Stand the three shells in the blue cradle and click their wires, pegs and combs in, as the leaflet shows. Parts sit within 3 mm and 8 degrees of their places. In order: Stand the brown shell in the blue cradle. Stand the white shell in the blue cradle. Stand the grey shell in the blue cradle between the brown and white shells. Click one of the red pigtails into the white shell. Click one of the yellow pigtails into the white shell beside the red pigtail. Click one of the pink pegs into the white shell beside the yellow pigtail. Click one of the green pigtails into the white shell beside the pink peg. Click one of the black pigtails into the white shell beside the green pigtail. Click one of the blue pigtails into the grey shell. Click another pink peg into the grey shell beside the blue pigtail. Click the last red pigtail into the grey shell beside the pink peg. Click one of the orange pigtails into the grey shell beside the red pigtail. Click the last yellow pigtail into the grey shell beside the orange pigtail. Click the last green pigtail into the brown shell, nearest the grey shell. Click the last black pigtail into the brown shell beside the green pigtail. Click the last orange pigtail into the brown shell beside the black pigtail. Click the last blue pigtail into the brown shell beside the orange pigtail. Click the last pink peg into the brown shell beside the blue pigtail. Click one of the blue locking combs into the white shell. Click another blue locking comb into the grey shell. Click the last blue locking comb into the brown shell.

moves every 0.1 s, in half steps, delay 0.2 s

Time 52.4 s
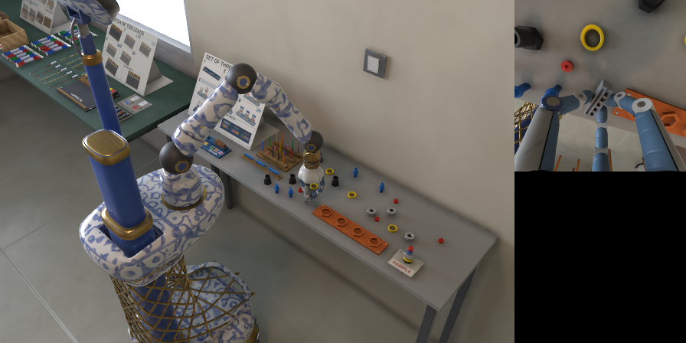C541 R535812581500600500561500420016t500479646i510509644m489509644e477694589

R489416511500498500500
R469434532500486500500
R446454554503472500500
R431476568504466502500t500512495i498491497m502493498
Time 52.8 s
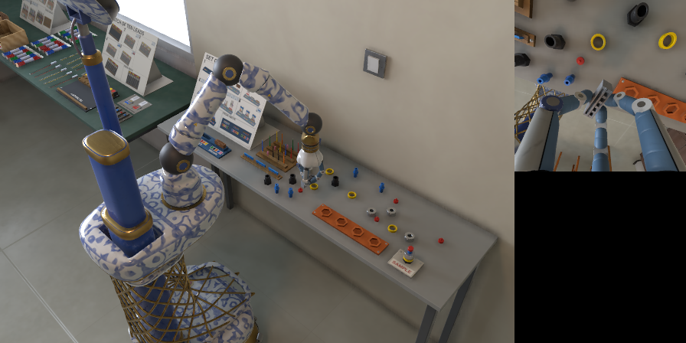C541 R531795585501600501564500423016t500479646i510509643m489508643e465684588

R426492575504464502500
R423500577505464504500
R421500578505462504500
R423498577506464501500
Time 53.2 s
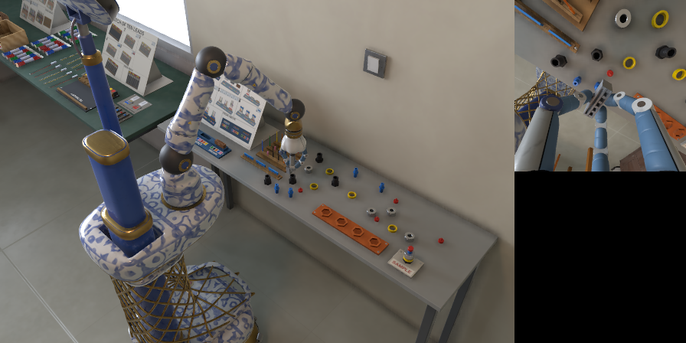C541 R515792600500600504582502443016t500479646i510508643m489508644e454678587

R423498577506462501500i499491498m501493498
R422500575505462504500
R423500577505464504500
R423500577506464501500
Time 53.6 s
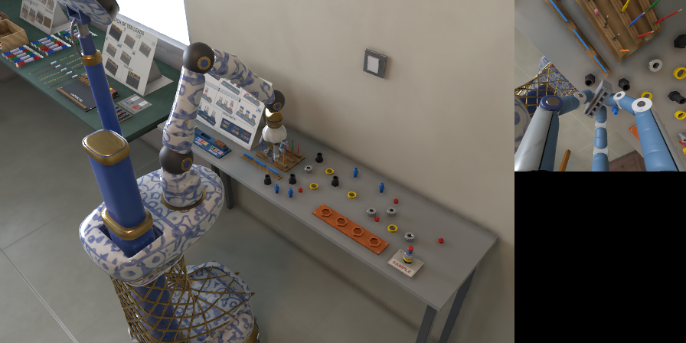C541 R499792617498600507595504468016t500479646i511508644m489508644e446675587

R423500577506464501500m500493498
R423500577507464502500
R423500577505464504500
R425498576504464502500i500490498m499493499
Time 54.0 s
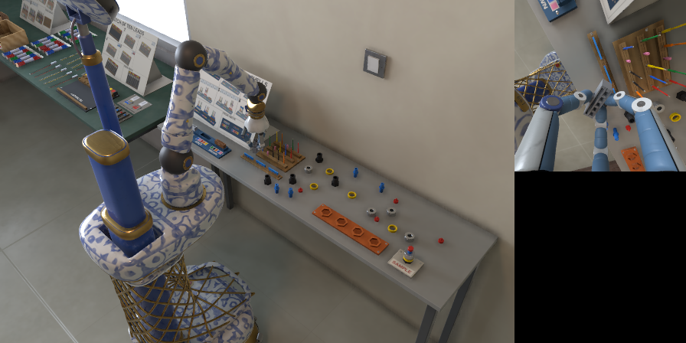C541 R481792634495599509600505495016t500479646i511508644m489508644e440674589

R423498577506462501500
R423500577507464502500
R425500576507464502500t500512495i494495495m506495496
R426500577507464502500
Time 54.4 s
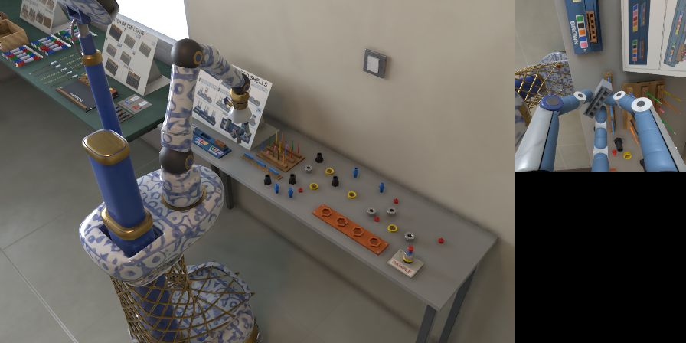C541 R467792648493599510598505519017t500478646i511508644m489508644e438675592

R423500577507464502500
R423500577506464501500
R425500576506464501500i496493497m504494497
R425502576507462502500
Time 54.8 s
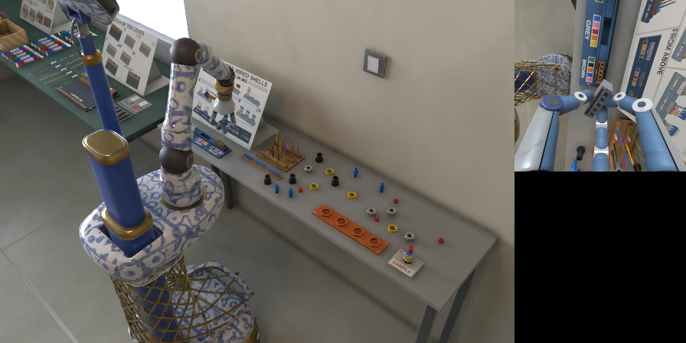C541 R448792667488599511588505548015t500479646i509509643m490509643e435678601

R429508572507464502500
R442526560506472501500
R460546540503482500500i497492498m504493497
R480560520
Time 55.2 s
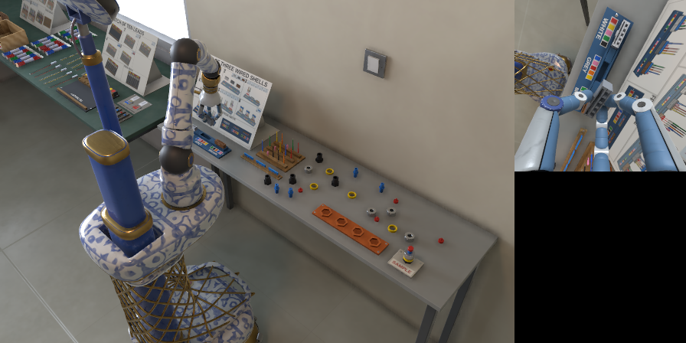C541 R432795682485598511573504569015t500479646i509509643m490509643e433684612

R495564506503498500500
R500556500i495494496m504494497
R502540499
R502522499
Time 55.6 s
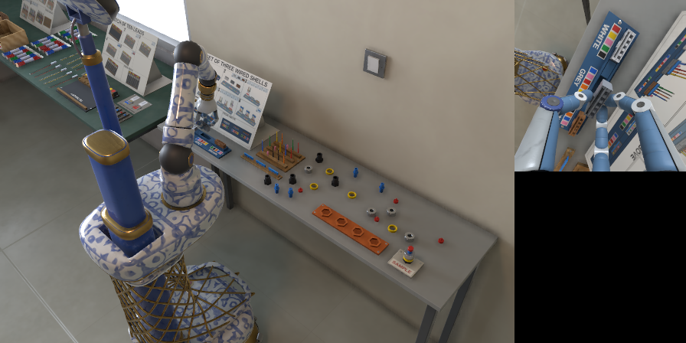C541 R429808685484598511570503572015t500479646i509509644m490509643e434690620

hold
hold
hold
Ri497493497
hold
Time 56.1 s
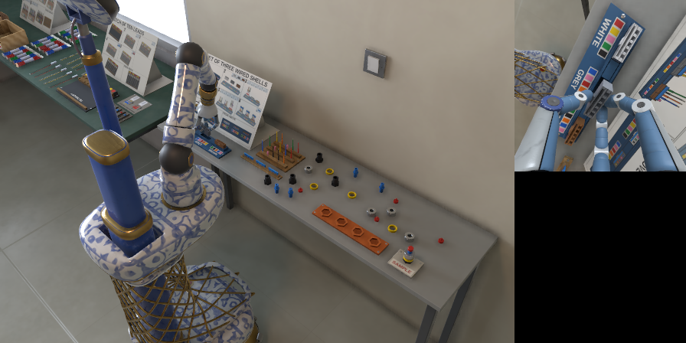C541 R430811685484598511570503572015t500479646i509509643m490509643e435691621

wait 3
R500502500498500501500
R501506502497498502500
R501510502495496504500
R500510503495496504500
R498512501494498502500e497512512
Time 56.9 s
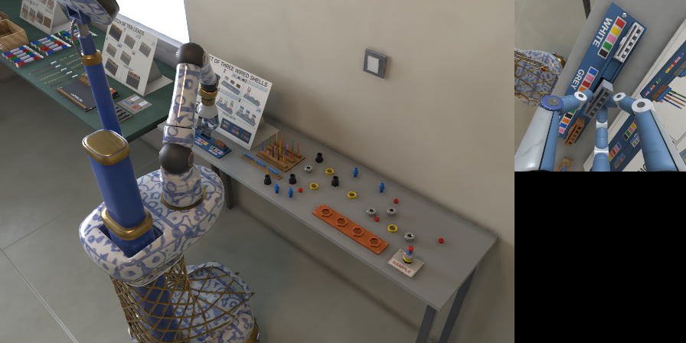C541 R430812685483598509569505572015t500479646i509509643m490509643e436692622

R500512500e494510512
R500510500
R500510500
R502510499
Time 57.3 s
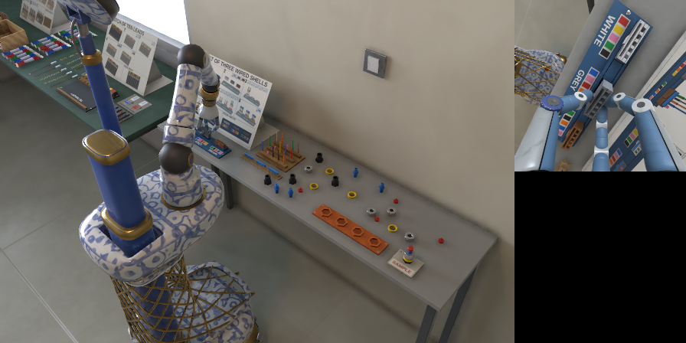C541 R430814685482598506568508573015t500479646i509509643m490509643e436695624

R503508498
R506504495
R503502498495498494500
R498502501489498489500
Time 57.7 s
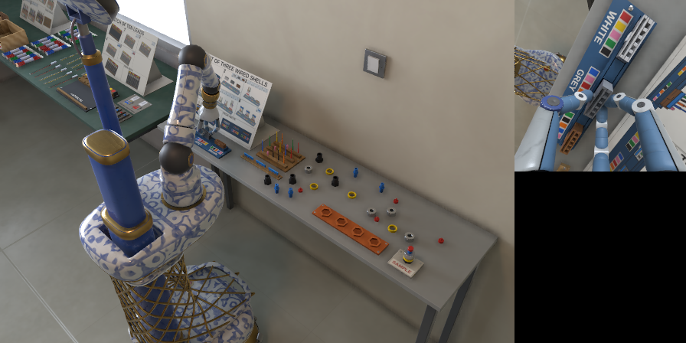C541 R430816685482598506568508573015t500479646i509509643m490509643e436696625

R496504505486500485500
R496504505486500485500
R496504505489500489500
R496506505493500490500
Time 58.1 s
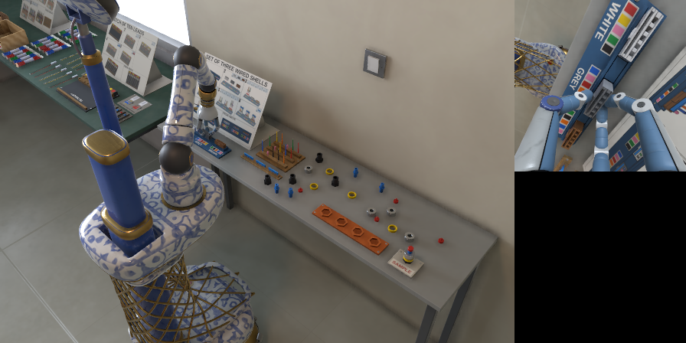C541 R430817685491600497568509573015t500479646i509509643m490509643e429698629

R497506502i498493498
R498506501
R500506500
hold
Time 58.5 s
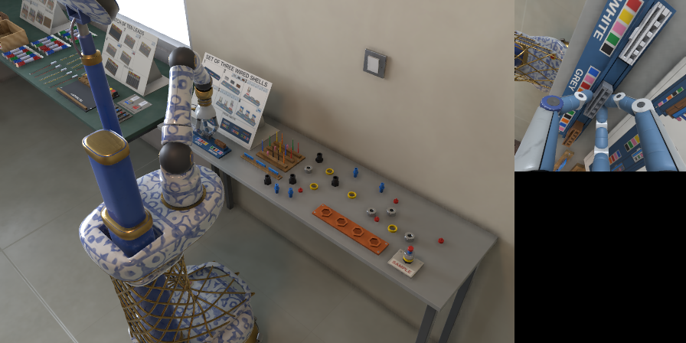C541 R429818686495600494569508572015t500479646i509509643m490509643e427700631

hold
R500500500t500506498i499496499m502497499
Rt500501500i500499500m500499500
Rt500499500i501500500m499500500
R500496500t500499499i502501500m498501500
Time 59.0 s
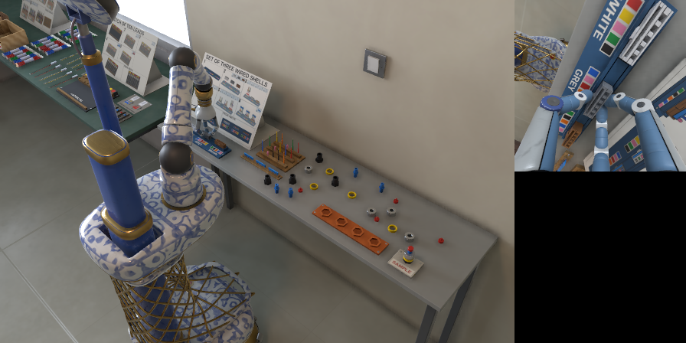C541 R429818686495600494569508572016t500478647i509509643m490509643e427700631

R500486500t500499499i503501500m498501500
R500476500t500498499i503502500m497502500
R500472500t500492500i511505502m490505502
R500474500t500491500i513505502m488505502
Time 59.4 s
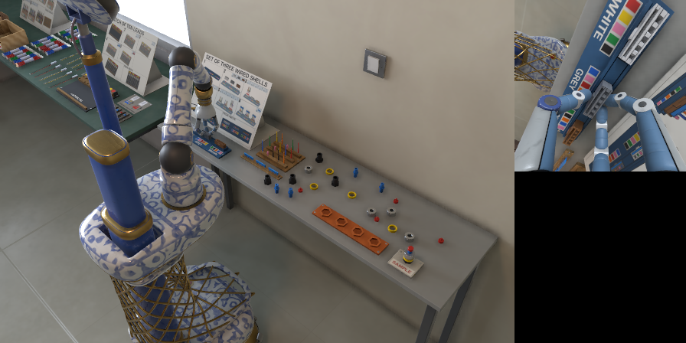C541 R429817686495600494569508572020t500476646i510510643m489510643e427700630

R500484500t500495501i513504503m488504503
Rt500499500
Ri505501501m495501501
hold
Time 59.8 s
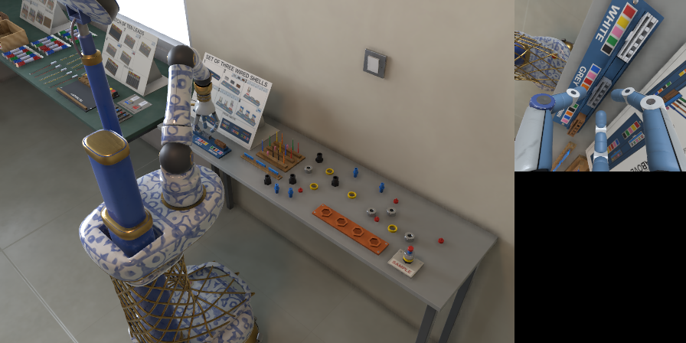C541 R429812686495600494569508572043t500469647i524515646m476514646e426697628

R500496500
R500482500m499501500
R500466500
R500444500
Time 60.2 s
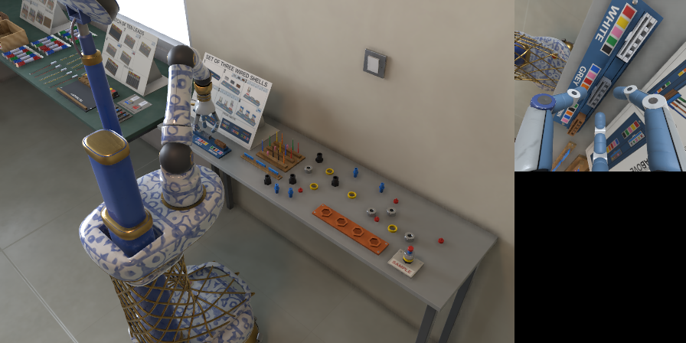C541 R429811686495600494569508572045t500469646i527515646m473515646e426696627

R503428498t500502500i498499500m502499500
R519428488500494500500t500508500i493496500m507496500
R540440480500486500500t500511500i490494500m510494500
R566464467501474502500t500512500i490494500m510494500
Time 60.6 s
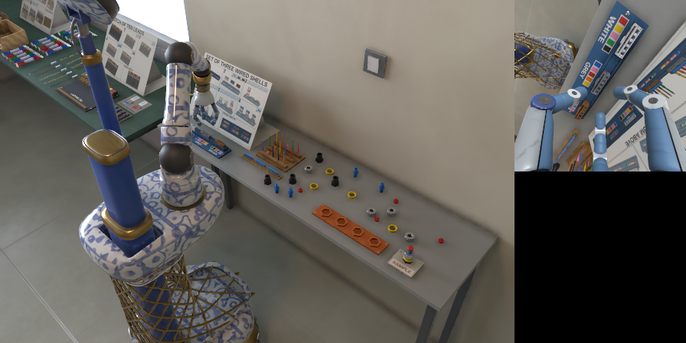C541 R430799685495600494568508573044t500470646i526515646m474515646e426692623

R583488457501468502500m507496500
R593498451501464502500t500503499i495497498m505497498
R592500452503464500500t500501500i499499500m501499500
R592500452502464499500i499500500m501499500
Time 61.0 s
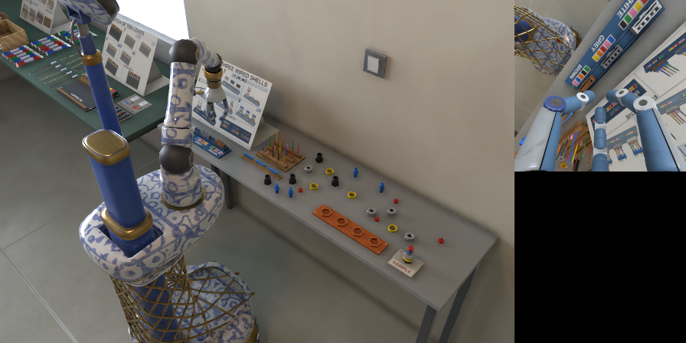C541 R448793676495600495549507587019t500483646i515509646m485509646e434685614

R593500454502466499500t500505498i495497498m505497498
R595500457503464500500t500501500i499500500m501500500
R597500458503464500500t500501500i499499500m501499500
R596500461502466499500t500503499i496498498m505497498
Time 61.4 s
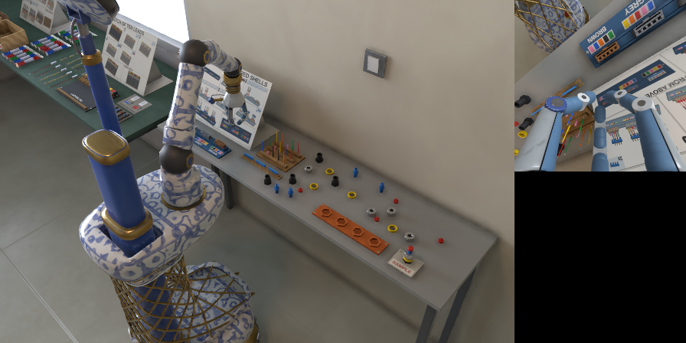C541 R468793667497600496524504597013t500486645i512507645m488507645e443683608

R600500463502466499500t500499501i501501501m499501501
R598500467502468499500t500503499i496498498m504498498
R600500469502468499500t500499501i502501502m498501502
R599498472503468498500t500501500i499499500m502499500
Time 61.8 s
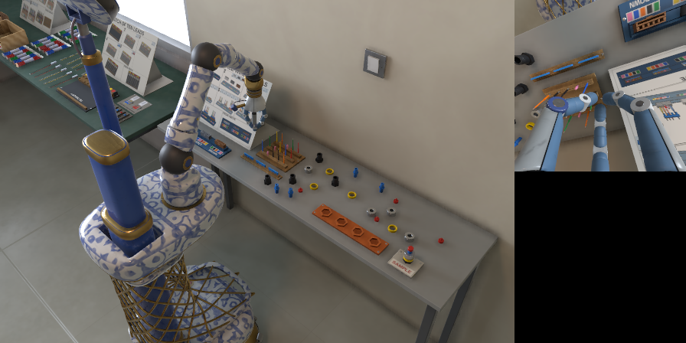C541 R489793659498600497499503600011t500486646i512507645m489507645e453685604

R602500472503466498500t500505498i494497497m506496497
R599500472502468499500t500499501i501500501m499501501
R598502473502468499500
R592510475503470498500i504502503
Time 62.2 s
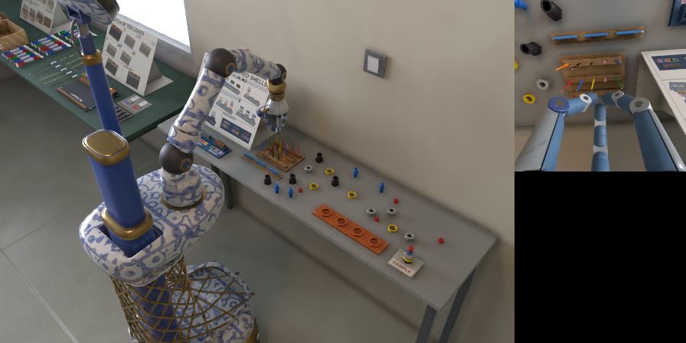C541 R511793653498600499475501597004t500489645i508505644m492504644e464690601

R577518479503474498500
R546526487
R516528495500496497500
R502520499
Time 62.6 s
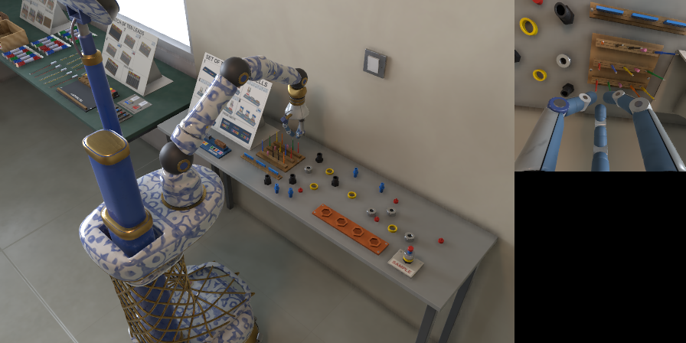C541 R527796648499600500458500591013t500485647i512507647m488507647e474697600

hold
hold
hold
hold
hold
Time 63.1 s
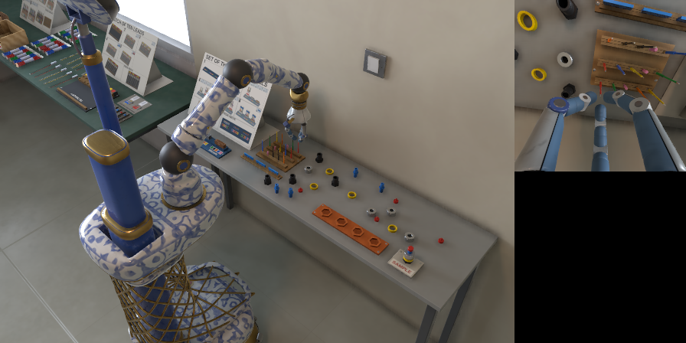C541 R528799648500600500457500590013t500485647i512507647m488507647e474697600

R498512501
R497528500
R498544501
R500554500
R500546500
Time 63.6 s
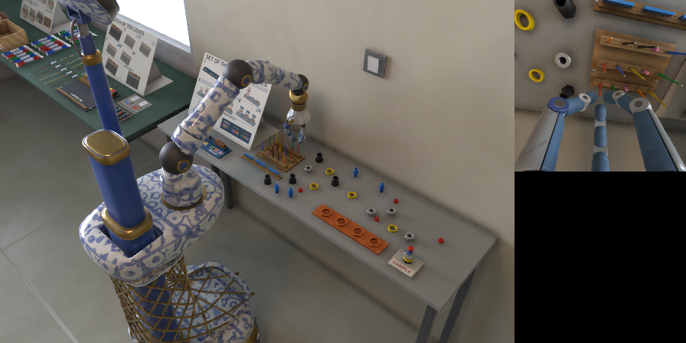C541 R527803648500600500457500591013t500485647i512507647m488507647e476700601

R500532500
R500516500
hold
hold
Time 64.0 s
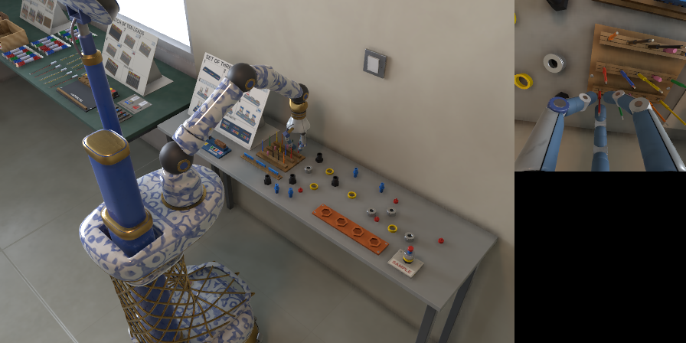C541 R527811648500600500457500591013t500485647i512507647m488507647e478703603

Rt500503500i497499500m502498500
Rt500505500i495497500m504497500
Rt500506500
Rt500505500i495497500m505497500
